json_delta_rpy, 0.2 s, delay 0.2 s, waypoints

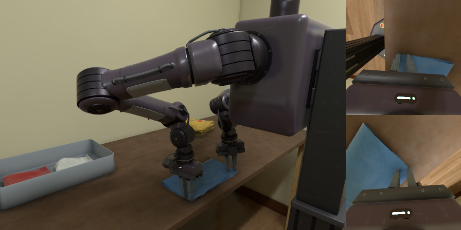R 246 -144 817, -10 -10 -99, -63 -76 14, 18. L 244 137 817, -14 -2 -99, 99 2 -14, 16. Base. Camera -199 659 1271, 69 -68 -25, -70 -71 2

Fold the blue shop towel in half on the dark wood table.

{"right": {"position": {"x": -4.2, "y": -4.3, "z": 0.0}, "rotation": {"roll": 0.7, "pitch": -0.9, "yaw": 0.0}, "grip": 0.22}, "left": {"position": {"x": -5.7, "y": 0.0, "z": 2.0}, "rotation": {"roll": 0.1, "pitch": -0.7, "yaw": 0.0}, "grip": 0.23}, "base": {"forward": -0.1, "left": 0.1, "turn_left": 0.0}}
